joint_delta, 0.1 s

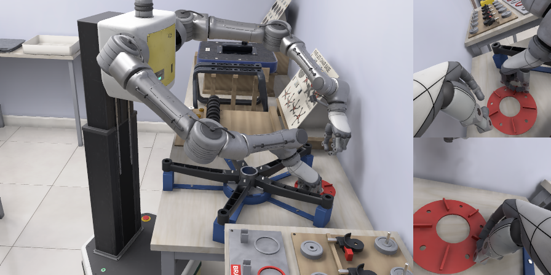R joints 57 27 -64 73 -151 63 -98, 712 -34 786, 4 17 -99, 97 -26 0, 0, tips 19 44 122, 20 58 123, 7 49 67, -11 46 60. L joints 81 39 -91 72 117 -36 -17, 751 76 914, -15 -10 -98, -57 82 0, 5, tips 17 -35 123, 19 -66 124, 7 -47 81, -10 -44 71. Torso joints 758. Base. Camera 778 -1290 1620, -30 84 -46, 93 36 4

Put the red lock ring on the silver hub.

R500500499501498499500501t503525487i505477485m500499501r500499501 L473459518438492495470501t500500500i500500500m500500501r500500500 B500500500
